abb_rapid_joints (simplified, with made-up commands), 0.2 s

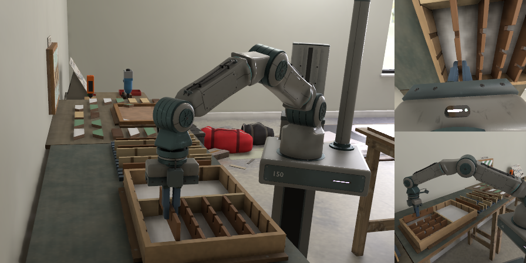R joints 20 58 -11 53 12 68 -58, 683 -290 71, 3 1 -100, -46 89 -1, 8. Torso joints 487. Base. Camera 1538 -55 502, -94 -20 -26, -22 97 5
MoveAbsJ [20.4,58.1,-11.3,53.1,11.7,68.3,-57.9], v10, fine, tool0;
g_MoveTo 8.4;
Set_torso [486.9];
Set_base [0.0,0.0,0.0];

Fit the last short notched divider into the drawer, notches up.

MoveAbsJ [20.2,59.4,-11.7,51.6,11.2,69.5,-57.4], v30, fine, tool0;
g_MoveTo 0.4;
